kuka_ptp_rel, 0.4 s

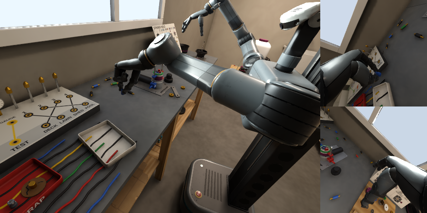R joints 49 101 -8 94 -82 92 -164, 479 -355 295, 0 0 -100, 100 0 0, 96, tips 17 -13 122, 29 106 123, 6 107 125, -18 107 121. L joints 100 88 -91 121 61 -64 50, 623 273 146, 18 31 -93, -98 16 -14, 0, tips 16 -35 123, 24 -56 125, 6 -45 63, -13 -42 57. Torso joints 498. Base. Camera 365 735 442, 18 -80 -57, -94 -30 13

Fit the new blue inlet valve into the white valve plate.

R: PTP_REL {A1 0.31, A2 -0.10, A3 -0.11, A4 -0.08, A5 -0.08, A6 0.19, A7 0.00}
L: PTP_REL {A1 6.75, A2 -12.59, A3 2.49, A4 -2.22, A5 4.06, A6 -12.79, A7 9.75}
